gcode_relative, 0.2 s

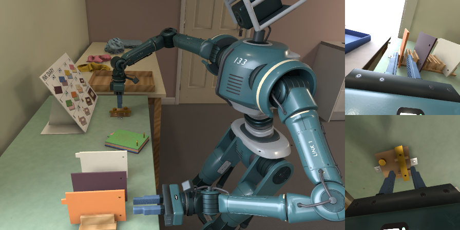R 492 -402 63, 1 0 -100, 15 99 0, 40. L 503 289 63, 99 -14 1, -14 -99 1, 22. Base. Camera 572 801 604, -26 -86 -45, -96 26 5

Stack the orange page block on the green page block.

T2 G91 G1 X12.0 Y-2.0 Z0.4 A0.7 B0.4 C0.0 S22.4
